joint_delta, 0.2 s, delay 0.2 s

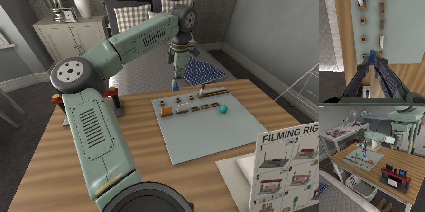R joints -26 107 76 90 72 102 19, 709 -192 178, 0 -1 -100, -100 -5 0, 11. Torso joints 599. Base. Head -12 46. Camera 235 -16 530, 68 -14 -72, -20 -98 0

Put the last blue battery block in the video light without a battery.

R399512459480490545609489 B500500500
